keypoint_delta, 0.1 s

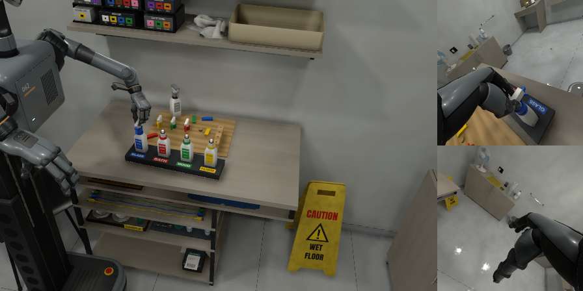R -367 602 647, 0 100 0, 99 0 -16, 96, tips 17 -13 122, 29 106 123, 6 107 125, -18 107 121. L -339 1017 1500, -10 99 -12, -74 0 67, 6, tips 24 -32 124, 25 -59 125, 6 -50 123, -14 -43 56. Base. Camera 2051, 2 61 79, 100 -4 0

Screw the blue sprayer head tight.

R499500500 L500499499503500497492500505t494460479i498524489m500510493r500500500 B500500500
